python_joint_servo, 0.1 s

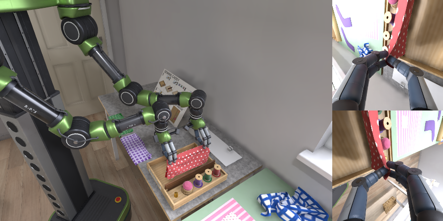R joints -35 27 77 1 -104 75, 598 38 170, 49 -41 -77, 60 -49 63, 0, tips 0 -7 144, 12 5 146, -12 6 145. L joints 2 32 69 -1 -102 -42, 722 187 171, 49 -40 -78, -60 50 -63, 0, tips 0 7 144, 12 -7 145, -12 -6 146. Torso joints 718. Base. Camera 776 -527 837, -28 78 -56, 94 34 0
right.servo_j([-0.609, 0.478, 1.335, 0.011, -1.819, 1.301])
right.gripper.move(0.000)
right.move_thumb(0.000, -0.007, 0.144)
right.move_index(0.012, 0.005, 0.146)
right.move_middle(-0.012, 0.006, 0.145)
left.servo_j([0.034, 0.555, 1.212, -0.014, -1.774, -0.728])
left.gripper.move(0.000)
left.move_thumb(0.000, 0.007, 0.144)
left.move_index(0.012, -0.007, 0.145)
left.move_middle(-0.012, -0.006, 0.146)
torso.move(0.718)
base.move(0.000, 0.000, 0.000)

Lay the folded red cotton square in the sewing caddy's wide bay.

right.servo_j([-0.576, 0.488, 1.223, 0.045, -1.722, 1.276])
right.move_thumb(0.000, -0.005, 0.143)
right.move_index(0.012, 0.004, 0.145)
right.move_middle(-0.012, 0.005, 0.145)
left.servo_j([0.011, 0.606, 1.028, -0.036, -1.669, -0.706])
left.move_thumb(0.000, 0.006, 0.143)
left.move_middle(-0.012, -0.004, 0.145)
